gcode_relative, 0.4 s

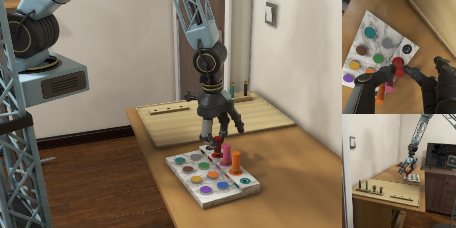R 439 -408 86, 12 1 -99, 97 24 11, 15, tips 0 -19 174, 30 97 176, 0 19 177, -30 97 176. Camera -374 -1220 690, 56 72 -41, 78 -63 -4

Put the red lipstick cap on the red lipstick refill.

G91 G1 X0.6 Y-0.4 Z-0.8 A0.2 B-0.4 C0.1 S0.6
M100 (thumb) 0.0 0.9 -0.6
M100 (index) 0.0 -3.7 1.7
M100 (middle) 0.0 -0.7 -1.0
M100 (ring) 0.0 -2.8 1.1
